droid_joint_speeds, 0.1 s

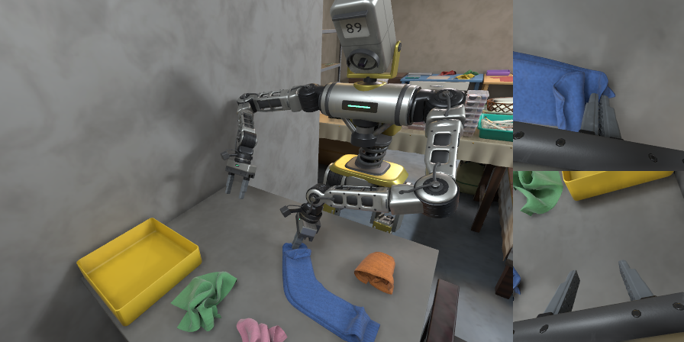R joints 65 78 -85 123 50 -56 53, 436 -311 136, 50 4 -86, 7 -100 0, 60. L joints 61 15 -95 91 49 -62 32, 417 -46 17, 23 -26 -94, -78 -62 -2, 4. Torso joints 448. Base. Camera 943 330 637, -63 -63 -45, -68 73 -8

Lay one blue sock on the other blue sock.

[0.00, 0.00, 0.00, 0.00, 0.00, 0.00, 0.00, 0.46, 0.01, 0.05, 0.05, 0.02, 0.10, 0.04, -0.07, 0.97, 0.000, 0.000, 0.000, 0.00]
